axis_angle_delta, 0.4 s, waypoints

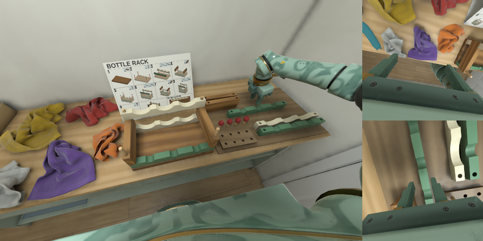R 521 -487 112, 1 -29 -96, -100 -3 0, 38. L 450 457 370, 0 0 -100, 0 -100 0, 110. Base. Camera 139 -15 547, 59 -12 -80, -20 -98 0

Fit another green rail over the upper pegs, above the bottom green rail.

right position: 0.1 -5.1 -3.6; rotation: -0.25 -0.37 -0.89 0.6
left position: 0.0 0.0 0.0
base: 0.0 0.0 0.0
